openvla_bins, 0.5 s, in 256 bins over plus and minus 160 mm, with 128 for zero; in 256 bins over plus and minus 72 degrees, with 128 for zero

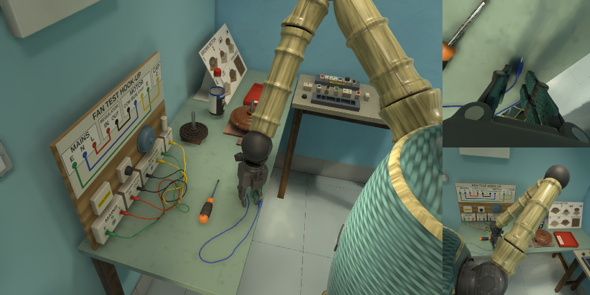R 91 163 1073, -4 73 68, 96 -16 23, 28. Camera 835, 2 -76 -65

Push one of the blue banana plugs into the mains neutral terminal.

128 128 128 128 128 128 40
